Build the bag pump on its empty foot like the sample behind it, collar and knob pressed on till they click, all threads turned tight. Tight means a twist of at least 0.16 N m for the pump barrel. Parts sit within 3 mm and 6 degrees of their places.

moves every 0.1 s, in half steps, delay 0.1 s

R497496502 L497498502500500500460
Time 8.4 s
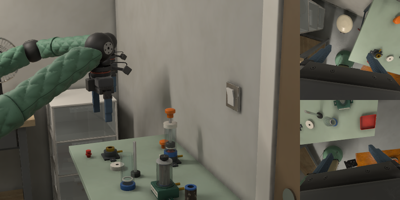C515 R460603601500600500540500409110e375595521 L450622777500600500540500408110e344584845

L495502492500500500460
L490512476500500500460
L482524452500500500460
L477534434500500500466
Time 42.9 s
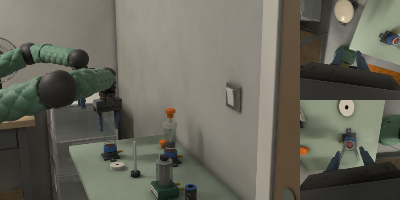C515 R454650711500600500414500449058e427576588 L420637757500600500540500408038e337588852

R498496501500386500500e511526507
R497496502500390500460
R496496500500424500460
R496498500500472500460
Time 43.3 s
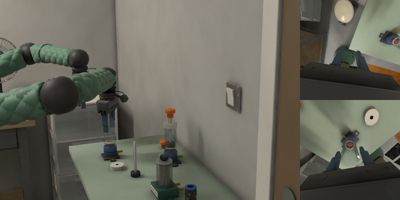C515 R454650711500600500475500403057e428580588 L420637757500600500540500408038e337588852

R498496501500532500460e504494514
R497496499500582500490
R497496499500608500490e500482514
R497496499500614500490
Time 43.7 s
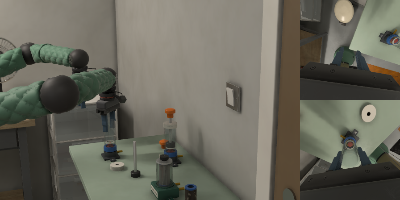C515 R454650711500600500447500415047e428580588 L420637757500600500540500408038e337588852

R497496499500618500500e500482519
R496496498500616500500
R496496498500618500500e499480517
R496496498500616500500
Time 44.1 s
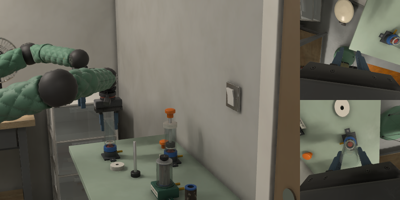C515 R454650711500600500402500482047e427575589 L420637757500600500540500408038e337588852

R494496499500614500500e499480517
R494496499500614500500
R494496499500616500500e498478520
R494496499500616500500
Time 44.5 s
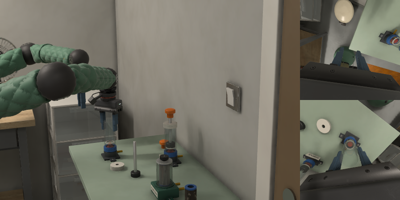C515 R455650711500600500419500559047e425570590 L420637757500600500540500408038e337588852

R494496499500616500500e497474521
R494496499500614500500
R493496500500614500500e496474519
R493496500500618500500
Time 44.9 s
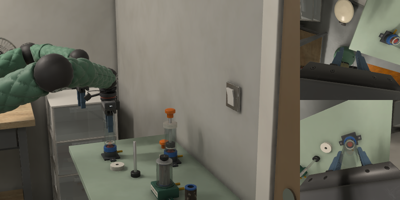C515 R455650711500600500487500599047e423564592 L420637757500600500540500408038e337588852

R493496500500618500500e494470525
R493496500500616500500
R493496500500614500500e492468529
R494496502500614500500
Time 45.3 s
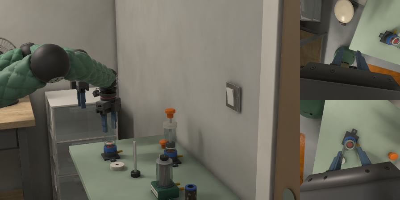C515 R455650711500600500565500576047e421557594 L420637757500600500540500408038e337588852

R494498502500616500500
R494496502500612500500e492466536
R494496502500578500500
R494496499500538500490
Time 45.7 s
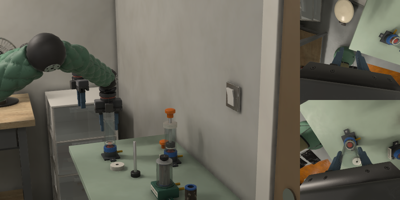C515 R454650711500600500599500512048e417549598 L420637757500600500540500408038e337588852

R494496499500514500490
R494496499500508500490
hold
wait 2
R494496499497506499515
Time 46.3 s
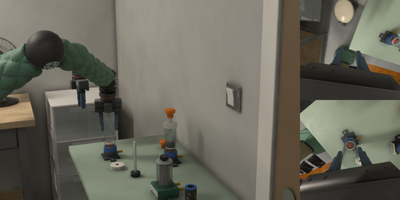C515 R454650711500600501600500505047e416547599 L420637757500600500540500408038e337588852

hold
hold
hold
R497498499500504500500
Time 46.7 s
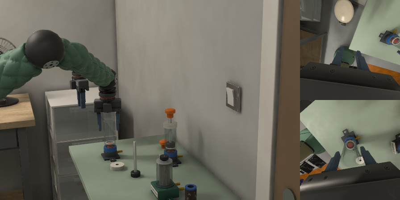C515 R454650711500600500600500504062e416547599 L420637757500600500540500408038e337588852

hold
R500490500
R498470501
R497450499500500500480
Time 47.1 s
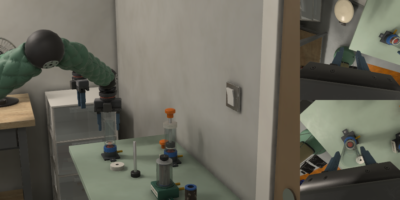C515 R454649711500600500600500502062e416547599 L420637757500600500540500408038e337588852

R497434499
R504432491
R514442470
R527442445e496520455
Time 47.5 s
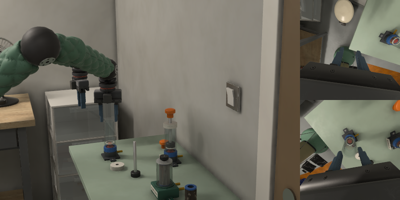C515 R455640710499600500600501502048e413544597 L420637757500600500540500408038e337588852

R538464422500498500500e507550436
R548482408e513570428
R553490405e510574430
R553494405e507576432
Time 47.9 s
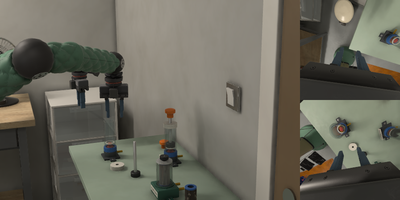C515 R464631693500600500600500503042e412552581 L420637757500600500540500408038e337588852

R550498407e505578437
R551500404499498498500e499560446
R547510406e497556454
R542516417e502562461
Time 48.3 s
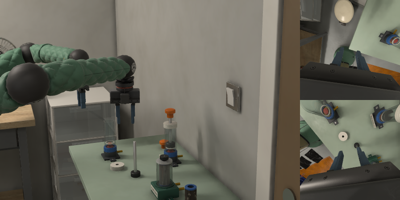C515 R475632673500600500600500504042e410566565 L420637757500600500540500408038e337588852

R536530433
R523534457
R509534480
R500526496
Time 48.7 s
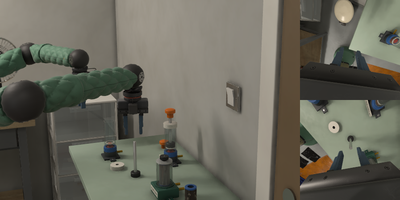C515 R482639660500600500600500504042e409576557 L420637757500600500540500408038e337589852

hold
hold
hold
R498512501
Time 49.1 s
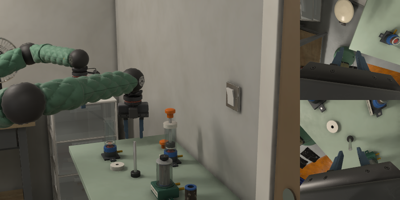C515 R482642660500600500600500504042e409578556 L420637757500600500540500408038e337588853

R499530503
R498544501
R498546501
R498540501
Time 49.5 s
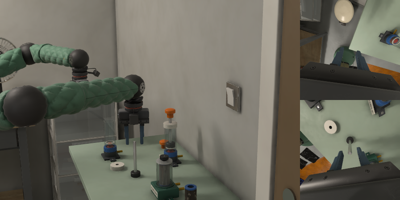C515 R483649660500600500600500504042e410580556 L420637757500600500540500408038e337588852

R497528502e514506515
R496514500e511500514
hold
hold
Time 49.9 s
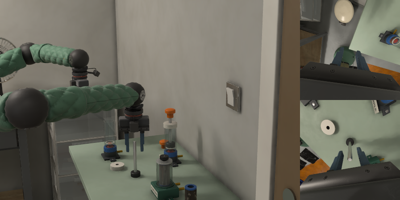C515 R483655660500600500600500504042e411582556 L420637757500600500540500408038e337588852

R498496501500500500460
R498496501500500500460
R497496502500500500460
R496496500500500500468
hold
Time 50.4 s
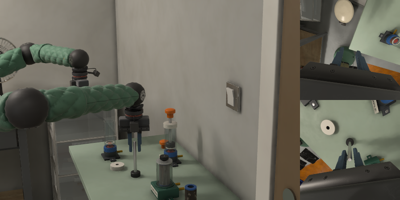C515 R483655660500600500600500504012e411582557 L420637757500600500540500408038e337588852

hold
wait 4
R498480501
R496460505500496500500
R489440516500486500500
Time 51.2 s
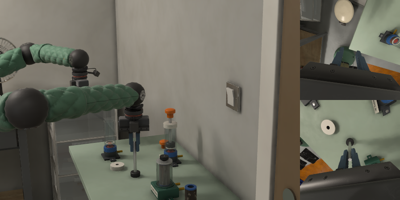C515 R483654660500600500600500504011e411581556 L420637757500600500540500408038e337588852

R480426532499474498500
R471420547499466498500e514466536
R465420557500462500500e515462543
R462424564500462500500
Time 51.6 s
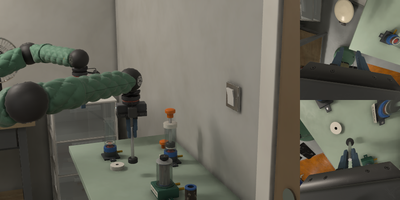C515 R479640666500600500598500521011e411576559 L420637757500600500540500408038e337588853

R462426567500462500500
R462428567500462500500
R458428569501462502500
R458434569500464500500e517466558
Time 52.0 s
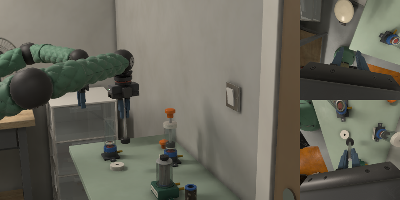C515 R472625679500600500588500547011e413569567 L420637757500600500540500408038e337588852

R458434572500462500500e518464562
R457436574500462500500e519466564
R457440574500464500500e520472565
R455450575500464500500e519474568
